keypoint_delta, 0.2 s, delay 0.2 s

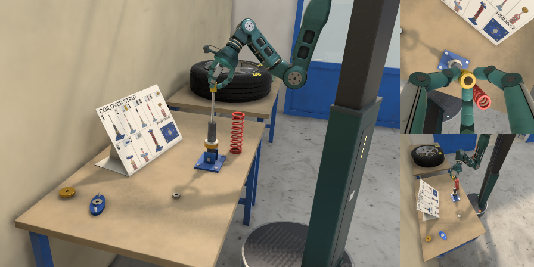R 65 387 1353, -39 91 14, 37 1 93, 24, tips 0 -21 153, 17 10 152, -17 10 153. Base. Camera 1450, 1 41 91, 100 -2 0

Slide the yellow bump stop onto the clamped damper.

R501545500505501514494500486t500504498i497498499m504496498
